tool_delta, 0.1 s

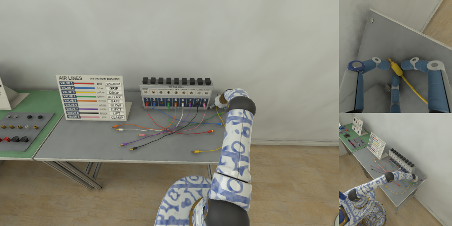R 360 737 750, 4 84 55, -7 55 -83, 28, tips 0 -22 132, 19 11 132, -19 10 132. Base. Head 0 48. Camera 1594, 0 74 67, 100 0 0

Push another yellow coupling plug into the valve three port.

R500501502500500500493t500506500i496498500m505498500
